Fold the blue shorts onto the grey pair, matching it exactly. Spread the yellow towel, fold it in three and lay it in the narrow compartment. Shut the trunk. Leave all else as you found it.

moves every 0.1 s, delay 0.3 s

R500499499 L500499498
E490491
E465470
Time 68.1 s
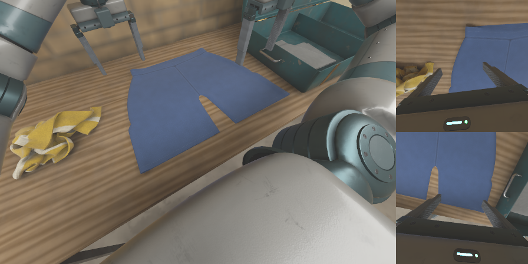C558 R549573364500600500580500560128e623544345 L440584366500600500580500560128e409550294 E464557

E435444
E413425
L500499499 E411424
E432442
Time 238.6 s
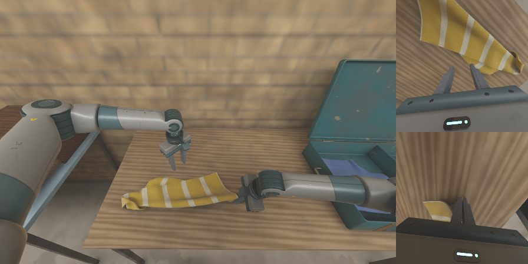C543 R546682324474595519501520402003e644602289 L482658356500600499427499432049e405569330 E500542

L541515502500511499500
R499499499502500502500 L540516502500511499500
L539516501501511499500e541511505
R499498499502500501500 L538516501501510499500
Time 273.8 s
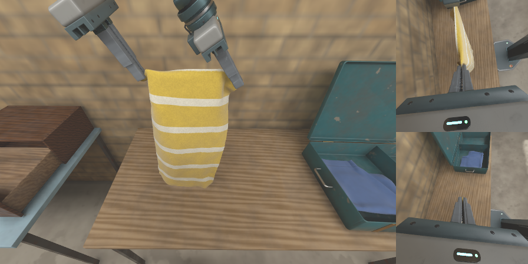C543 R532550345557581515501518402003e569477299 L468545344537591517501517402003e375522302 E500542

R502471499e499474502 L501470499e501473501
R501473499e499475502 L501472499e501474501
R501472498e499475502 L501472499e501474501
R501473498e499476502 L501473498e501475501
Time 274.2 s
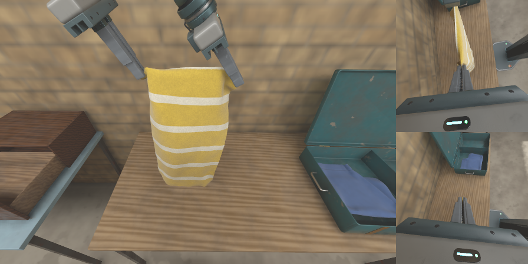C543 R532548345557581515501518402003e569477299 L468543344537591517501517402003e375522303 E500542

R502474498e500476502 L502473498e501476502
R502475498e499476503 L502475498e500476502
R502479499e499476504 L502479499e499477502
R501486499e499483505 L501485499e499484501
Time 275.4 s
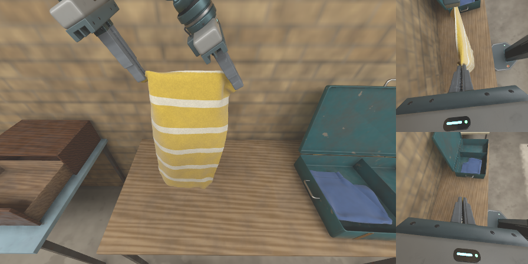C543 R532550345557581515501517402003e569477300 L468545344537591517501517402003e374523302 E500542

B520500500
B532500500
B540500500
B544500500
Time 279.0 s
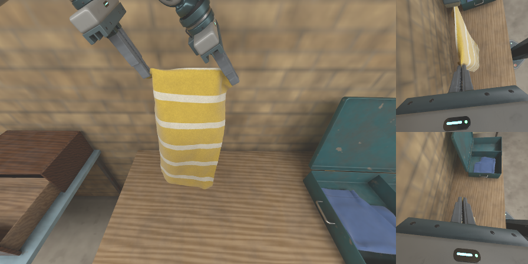C543 R531552357557580519500523403003e567481304 L468548356537590521501523403003e377526306 E500542

R501506536506500500500 L501505536506500500500
R501506536506500500500 L501506537506500500500
R501506537506500500500 L501506538506500500500
R502507538506499500500 L501506538506499500500
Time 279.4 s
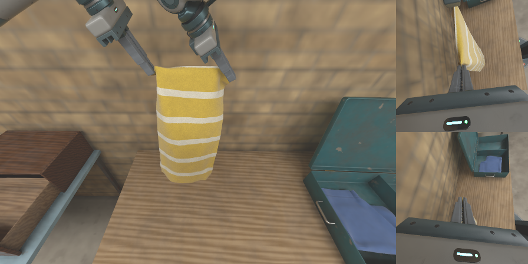C543 R532555370557579524501528404003e564486309 L468550369537589526501528404003e380528309 E500542

R502506537506499500500 L502505537506499500500e511506510
R502506536506499500500 L502506536506500500500e512504510
R502505535506500500500 L501506535506500500500
R502505533506500500500 L501505534506500500500
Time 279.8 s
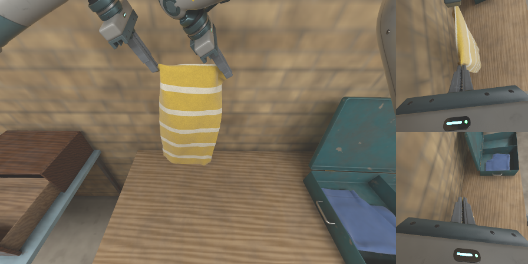C543 R531557381557577527500533406003e561490312 L468552381538587531501533406003e382530312 E500542

R501505532506500500500 L501505532506499500500
R501505530506499500500 L501504530505499500500
R502505528505499501500 L501504527505500500500
R502504525504499501500 L502503525504500500500
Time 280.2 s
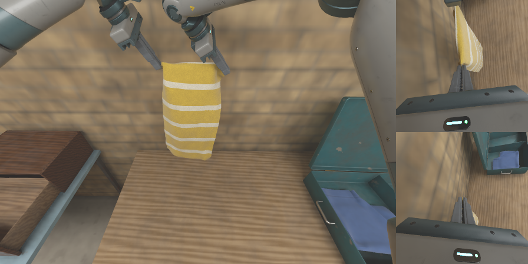C543 R532559394558575532500538408003e557496317 L468555393538585536500539408003e386531315 E500542

R502503521504500500500 L502503522504500501500
R501503518504500500500 L502502519
R501501515 L501502515503500500500
R501501512 L501501512503500500500
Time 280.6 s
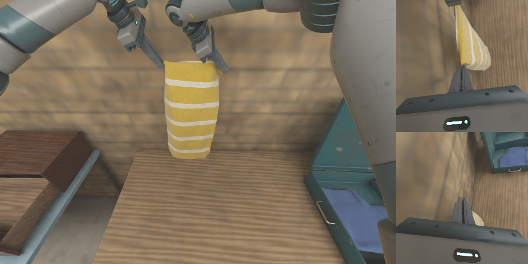C543 R532562405557574536500543410003e553502320 L468557404538583540500543410003e391533319 E500542

R502501508502500500500 L501500508
R501500504 L501499505
R502499501
hold
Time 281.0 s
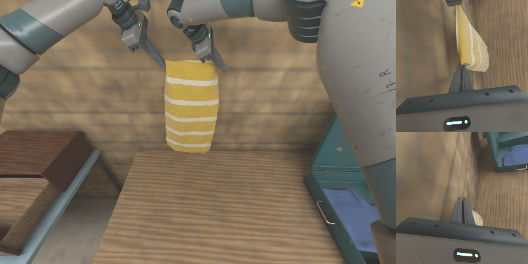C543 R531563410557573538500546411003e551504322 L468558410537583542500546411003e392534320 E500542

R502499499
hold
hold
hold
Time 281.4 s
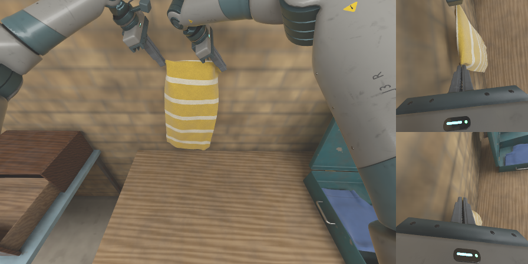C543 R531563411557572538500547412003e551505322 L468558411537582543500546411003e393534320 E500542

hold
E500511
E500530
E500548
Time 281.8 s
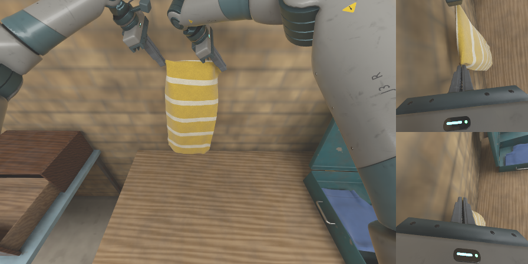C543 R531563412557572538500547412003e551506322 L468558411537582543500546411003e393535321 E500542

E500549
hold
hold
hold
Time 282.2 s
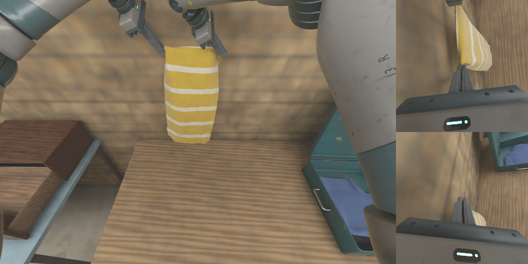C548 R532561412557572538500547412003e551503323 L468556412537582543500546411003e393532321 E500547

hold
hold
hold
hold
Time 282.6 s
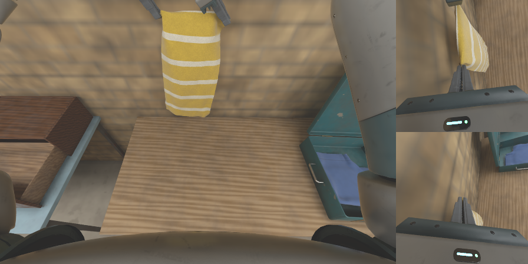C554 R532558413557572538500547412003e551501324 L468553413537582543500546411003e393530322 E500554

hold
hold
hold
hold
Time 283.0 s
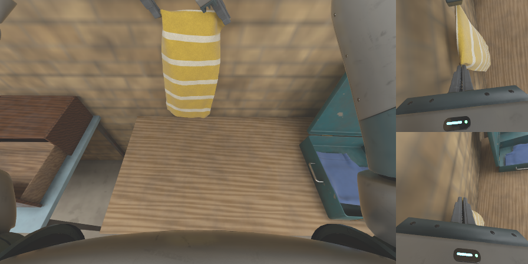C555 R532558413557572538500547412003e551501324 L468553413537582543500546411003e393530322 E500554

hold
hold
hold
hold
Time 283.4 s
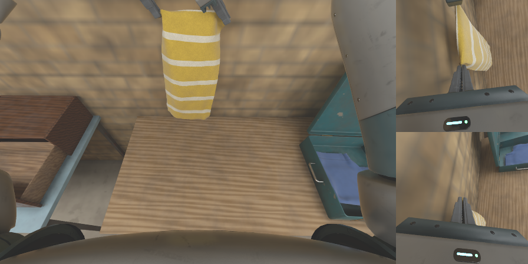C555 R532558413557572538500547412003e551501324 L468553413537582543500546411003e393530322 E500554

hold
hold
hold
hold
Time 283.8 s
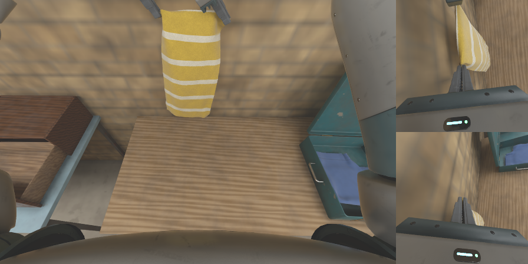C555 R532558413557572538500547412003e551501324 L468553413537582543500546411003e393530322 E500554

hold
hold
hold
hold
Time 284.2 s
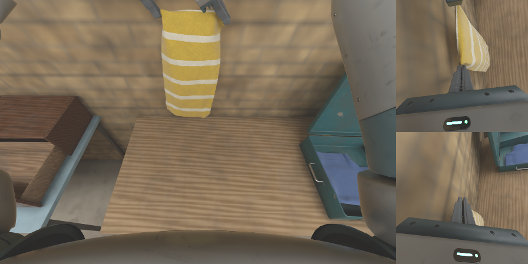C555 R532558413557572538500547412003e551501324 L468553413537582543500546411003e393530322 E500554

hold
hold
hold
hold
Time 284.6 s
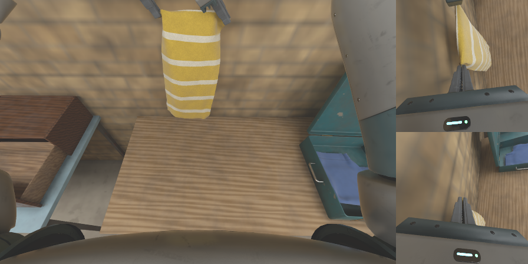C555 R532558413557572538500547412003e551501324 L468553413537582543500546411003e393530322 E500554

hold
hold
hold
hold
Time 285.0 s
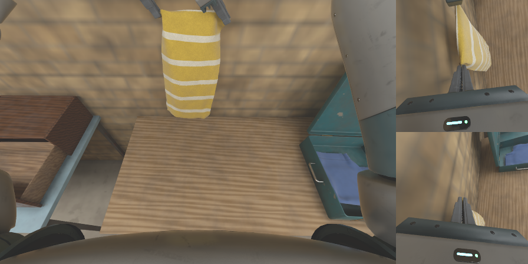C555 R532558413557572538500547412003e551501324 L468553413537582543500546411003e393530322 E500554

hold
hold
R501506498e497505502 L502506498
R501513497 L502513498
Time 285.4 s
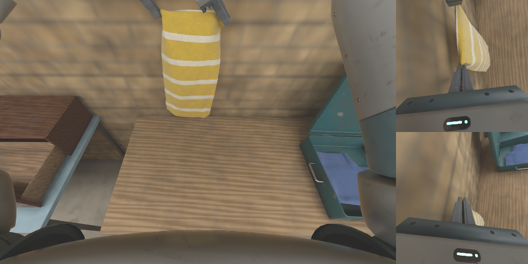C555 R532558413557572538500547412003e551501324 L468553413537582543500546411003e393530322 E500554

R501521497501499500500 L502520497501500500500
R501524496e508517510 L501523497e493513499
R502527493500499501500 L501526493500500500500
R502528488499500501500 L502528488499500500500
R503529480498500501500 L502529480498500500500
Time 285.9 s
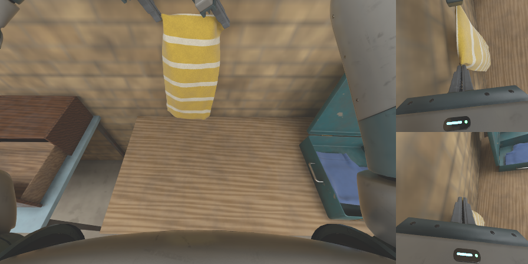C555 R532562413558572539500547412003e551502324 L468557413537582543500547412003e392532322 E500554

R501530473497500500500 L501530473498500500500
R501531468497500500500 L501531468497500500500
R501531466497500500500 L501531465497500500500
R502532464497501501500 L502533463496500500500e483514490
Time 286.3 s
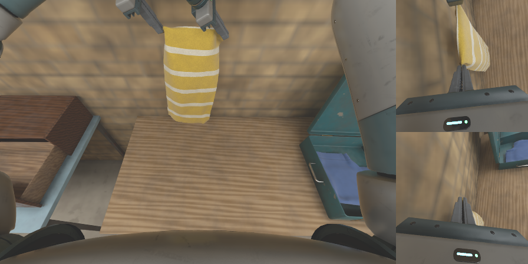C555 R532571410557573538501546411003e555505326 L468566410537582543500546411003e388536321 E500554

R502533462496501501500 L502533462496500500500
R502534459496501501500 L502533460496500500500
R502534457496500500500 L501534457496501500500
R501534455496500500500 L501534456496501500500
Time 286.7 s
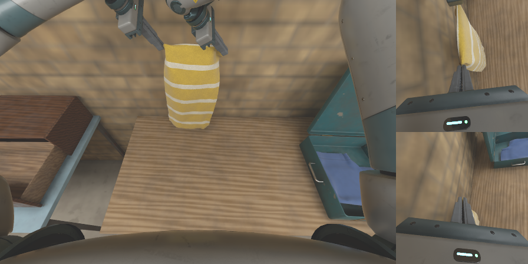C555 R532582400557574536501543410003e559505327 L468577399537584541501543410003e382542317 E500554

R501534455496500500500 L501534455496501500500
R502535455495500500500e500510505 L501535455495500500500
R502536456495501500500 L502536456495500500500
R502536457495501500500 L502536457495500500500
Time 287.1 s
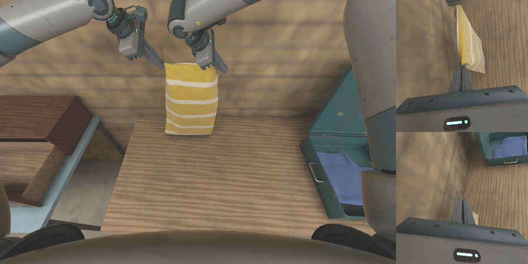C555 R532594386557575533501540408003e562506327 L468589386537585537501540408003e375547313 E500554

R502536457496500501500 L501536458496500500500e488515489
R502535459496500501500e499510505 L501535459496500500500e489514489
R502535459496500500500e494516507 L501534459496500500500e490514489
R501533461496501500500e493520508 L501533460496500500500
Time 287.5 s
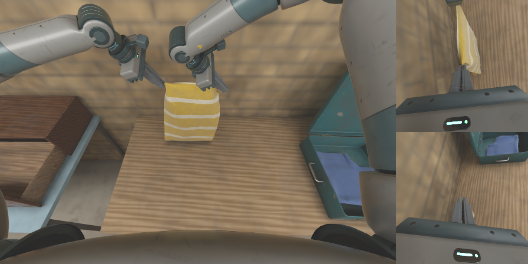C555 R532606372557577529501535406003e562509329 L469601372537587533501535406003e370552309 E500554

R501532462496500500500e494523509 L502531462496501500500
R501530465496500500500e494521508 L501530465
R501529467e493519507 L502529467497500500500
R501527469497500500500e492519506 L501526469497500500500
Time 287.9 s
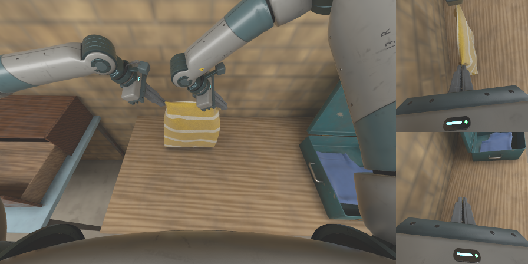C555 R532620357557578526501531405003e560515332 L469615357537588529501531405003e365558304 E500554

R501525471497500501500e492517505 L501524471497500500500
R501522473e494517505 L501522474497500500500
R501520476497500500500e494516505 L502520476
R502517479 L502517479498500500500
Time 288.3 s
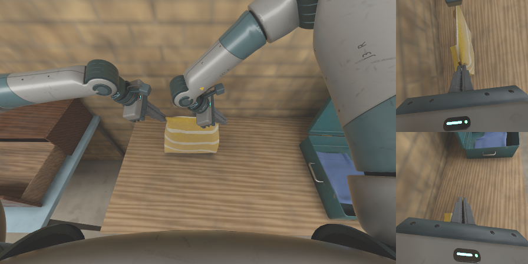C555 R532629347557579524501528404003e557521334 L469625346537589526501528404003e363563301 E500554

R502515483498500500500 L502514482
R501509488 L501509488
hold
R501501497499500500500
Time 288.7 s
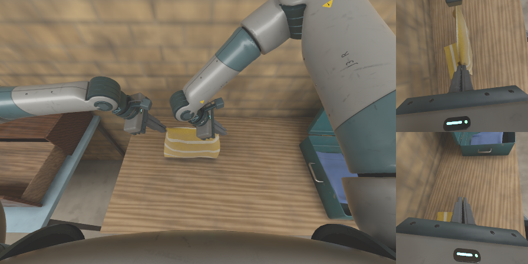C555 R532637339557579522501526403003e555526335 L469632339538590524501526403003e362567300 E500554

hold
hold
hold
hold
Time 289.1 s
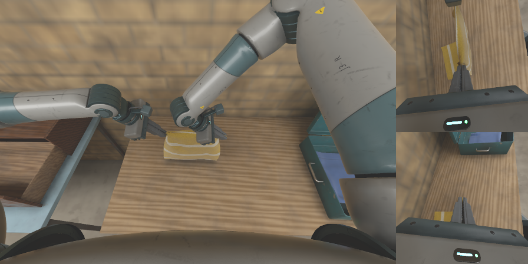C555 R532638337557579521501525403003e555527335 L469634337538590524501525403003e362568299 E500554

hold
hold
hold
hold
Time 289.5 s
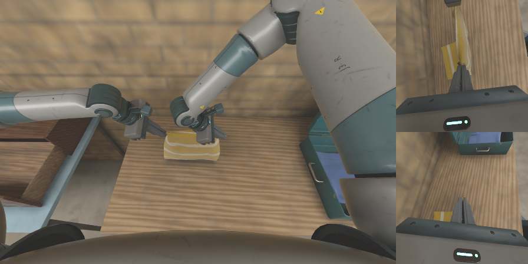C555 R532639337557579521501525403003e555527335 L469634337538590523501525403003e362568299 E500554

hold
R501503494499500500500 L501504494499500500500
R501507490 L501508489
R501513484498500500500 L500514484498500500500
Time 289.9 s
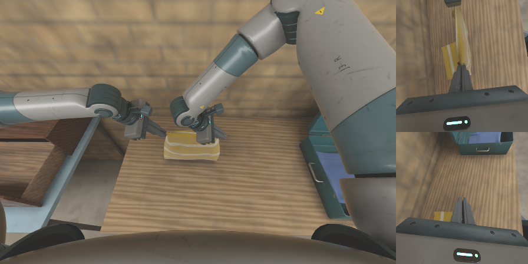C555 R532639337557579521501525403003e555527335 L469634337538590523501525403003e362568299 E500554

R501516482498500500500 L500517480498499500500
R500520478497500500500 L500521476497499500500
R500523475496500500500 L501524472497499500500
R501526472496499501500 L500528469496499500500
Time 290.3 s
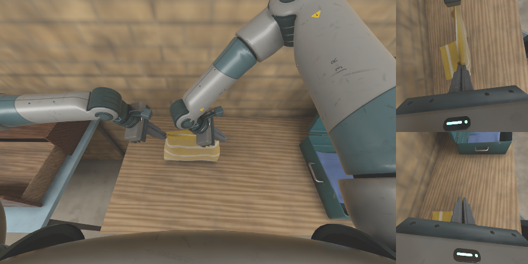C555 R532641335557579520501524403003e554529336 L469636334538590523501524403003e362569298 E500554

R501529469496499501500e494535504 L500531467496499500500
R500532466496499501500e498544505 L500534464496499500500
R500534464495499500500e496548504 L500536462496499500500
R500536463495499500500e497551503 L500538459495499500500
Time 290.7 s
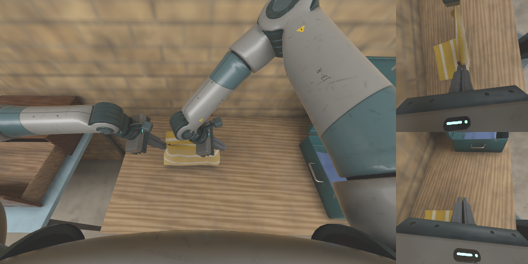C555 R532648327557580517501520402003e551536337 L469644326537591520502521402002e361575296 E500554

R500538462495499500500e500556501 L500540458495499500500
R500539460495499500500e500557499 L500542456495499500500
R501540460495499500500e498556496 L500542456495499500500
R501541460495499500500e502561493 L500543455495499500500
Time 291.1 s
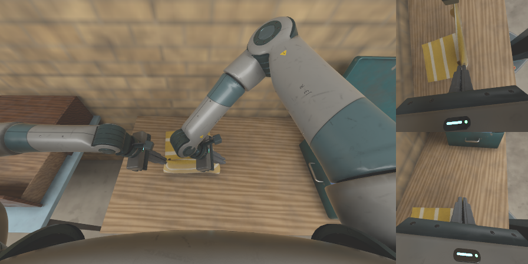C554 R532659316557581514503515401003e550550338 L468656314537591516503516401002e360583292 E500554

R500542460495499500500e502562490 L500544456495498500500
R500542461495499501500e499556488 L500544457496498500500
R500541463495499501500e495549486 L500544458496499500500
R500540464495499501500e501551484 L500542460496499500500
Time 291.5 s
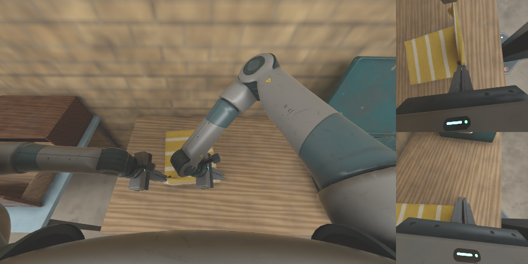C554 R532675302557581510504509400003e549575337 L468673298537592511504510401002e360595284 E500554

R500538464495499500500e504553482 L500540461496499500500
R501536466496499500500 L500537462496499500500
R501533468496499501500 L500535464496499500500
R500529469496499501500e502537482 L500531466496499500500
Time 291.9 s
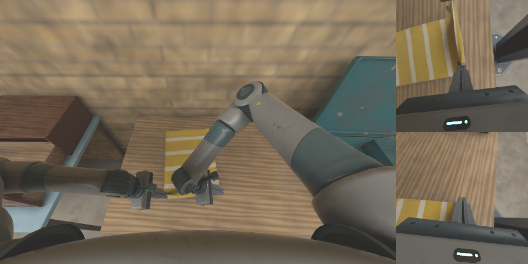C554 R532689290557582506505504400003e549593332 L468687285537592507506505400002e361605277 E500554

R500526471496499501500e507538480 L500528468496499500500
R500521473e507534481 L500523471497499500500
R501518476497499501500 L500519474497499500500
R501515479497499500500 L500515478497499500500
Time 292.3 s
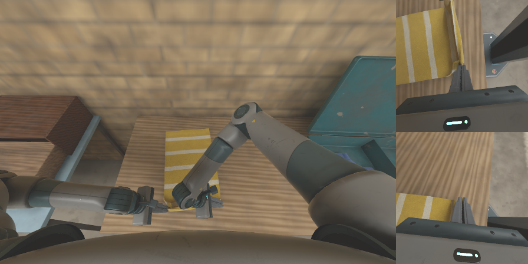C554 R531699280557582503506500400003e548603327 L468698275538593504507501400002e362610273 E500554

R501512482 L500512481
L500507487
R501503494499500501500
hold
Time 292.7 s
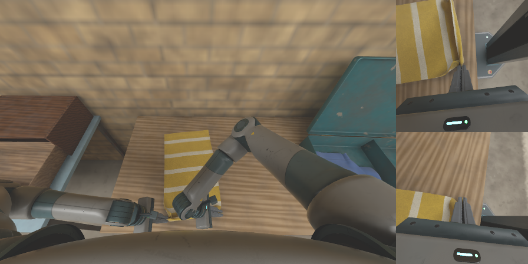C554 R531706272557582501507496400003e549614321 L467706265538593501508497400002e363615267 E500554

L501500499
hold
hold
R501500498500500500515 L500499497499500501514
